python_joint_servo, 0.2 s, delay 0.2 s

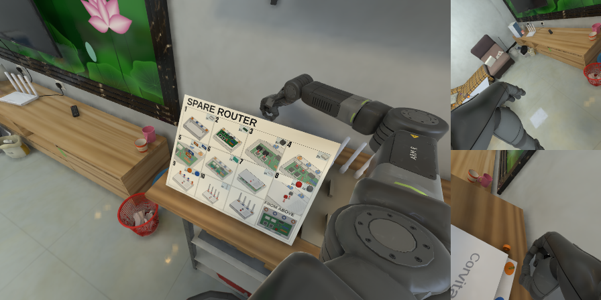R joints 79 85 -79 77 79 -46 1, 487 -640 77, -2 -17 -99, 99 -13 0, 0, tips 17 40 106, 19 51 108, 7 44 68, -10 41 61, -21 40 55. L joints 85 103 -32 127 99 -95 37, 296 417 328, 0 0 -100, -98 -17 0, 96, tips 15 12 123, 21 -106 124, 4 -106 125, -13 -107 122, -28 -104 102. Torso joints 221. Base. Head -39 40. Camera 111 -55 531, 52 -48 -71, -63 -77 7
right.servo_j([1.384, 1.476, -1.383, 1.344, 1.385, -0.812, 0.019])
right.gripper.move(0.000)
right.move_thumb(0.017, 0.040, 0.106)
right.move_index(0.019, 0.051, 0.108)
right.move_middle(0.007, 0.044, 0.068)
right.move_ring(-0.010, 0.041, 0.061)
right.move_little(-0.021, 0.040, 0.055)
left.servo_j([1.478, 1.806, -0.563, 2.214, 1.727, -1.655, 0.642])
left.gripper.move(0.096)
left.move_thumb(0.015, 0.012, 0.123)
left.move_index(0.021, -0.106, 0.124)
left.move_middle(0.004, -0.106, 0.125)
left.move_ring(-0.013, -0.107, 0.122)
left.move_little(-0.028, -0.104, 0.102)
torso.move(0.221)
base.move(0.000, 0.000, 0.000)
head.move(-0.686, 0.700)

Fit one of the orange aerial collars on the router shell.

right.servo_j([1.351, 1.574, -1.387, 1.374, 1.425, -0.776, -0.002])
right.move_thumb(0.018, 0.042, 0.105)
right.move_index(0.020, 0.050, 0.107)
right.move_middle(0.006, 0.044, 0.069)
right.move_ring(-0.010, 0.040, 0.061)
base.move(0.007, 0.005, 0.043)
